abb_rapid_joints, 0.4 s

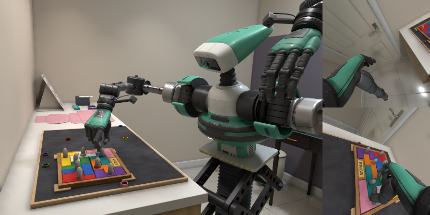R joints 119 67 -102 113 92 -53 6, 538 -190 63, 0 0 -100, 77 64 0, 19, tips 17 23 106, 17 70 108, 6 44 69, -10 41 61, -22 40 54. L joints 109 82 -41 116 94 -108 33, 402 348 308, 0 0 -100, -100 0 0, 96, tips 15 12 123, 21 -106 124, 4 -106 125, -13 -107 122, -28 -104 102. Torso joints 158. Base. Camera 902 573 348, -63 -76 -16, -77 63 4
T_ROB_R: MoveAbsJ [118.7,67.2,-101.8,112.7,92.5,-52.8,6.4], vmax, fine, tool0;
T_ROB_R: g_MoveTo 18.9;
T_ROB_R: Set_thumb [16.8,22.9,106.4];
T_ROB_R: Set_index [16.8,70.0,107.8];
T_ROB_R: Set_middle [6.3,43.7,68.9];
T_ROB_R: Set_ring [-10.1,40.7,60.8];
T_ROB_R: Set_little [-21.8,40.3,53.9];
T_ROB_L: MoveAbsJ [109.2,81.8,-41.0,115.8,94.0,-107.7,32.9], vmax, fine, tool0;
T_ROB_L: g_MoveTo 96.0;
T_ROB_L: Set_thumb [15.1,12.0,123.1];
T_ROB_L: Set_index [21.1,-105.7,124.2];
T_ROB_L: Set_middle [4.0,-106.2,125.3];
T_ROB_L: Set_ring [-12.5,-106.9,121.6];
T_ROB_L: Set_little [-28.1,-104.4,102.2];
Set_torso [158.3];
Set_base [0.0,0.0,0.0];

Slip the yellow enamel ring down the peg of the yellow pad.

T_ROB_R: MoveAbsJ [119.7,83.1,-99.3,122.9,95.3,-57.5,0.3], vmax, fine, tool0;
T_ROB_R: Set_thumb [16.6,22.6,106.4];
T_ROB_R: Set_index [17.0,69.9,107.9];
T_ROB_R: Set_middle [6.3,43.4,73.4];
T_ROB_R: Set_ring [-10.1,40.6,63.9];
T_ROB_R: Set_little [-21.0,39.1,58.9];
T_ROB_L: MoveAbsJ [109.2,81.8,-41.0,115.9,94.0,-107.7,32.9], vmax, fine, tool0;
Set_base [-0.1,0.0,0.0];
